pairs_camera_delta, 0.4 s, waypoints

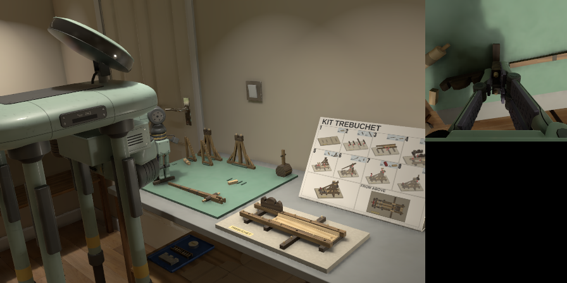R -202 130 1710, 9 96 28, 53 19 -82, 11. Base. Camera 1454, -8 -96 -28

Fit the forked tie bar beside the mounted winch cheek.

position x=-3 y=-37 z=-11 grip=-11 | base forward=+0 left=+0 turn_left=+0.0
